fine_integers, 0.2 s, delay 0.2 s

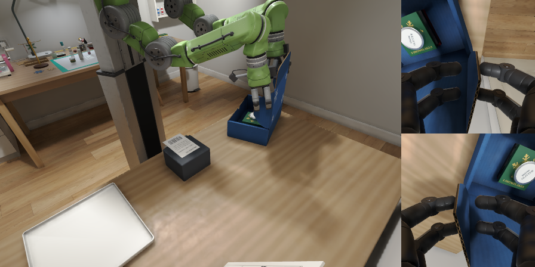R 598 -123 168, 19 7 -98, -33 94 0, 20, tips 18 -20 132, 18 16 131, -18 16 131, -18 -16 130. L 600 127 171, 19 -7 -98, 35 94 0, 19, tips 19 19 131, 18 -15 130, -18 -16 131, -18 17 131. Base. Camera 729 -802 554, -39 70 -59, 89 45 -6
59846,-12251,16790,-4945,28987,523,1956,1849,-1969,13153,1842,1587,13067,-1842,1635,13073,-1842,-1647,13048,60011,12675,17135,5189,28890,-575,1886,1866,1939,13145,1842,-1547,13048,-1842,-1629,13083,-1842,1701,13067,0,0,0

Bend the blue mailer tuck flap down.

60017,-12896,23015,-8665,28181,798,2818,1849,-2173,13075,1842,2200,13074,-1842,2218,13080,-1842,-2189,13078,60255,14008,22775,8996,27986,-976,2858,1865,2223,13071,1842,-2127,13055,-1842,-2238,13089,-1842,2201,13067,7,-2,-1
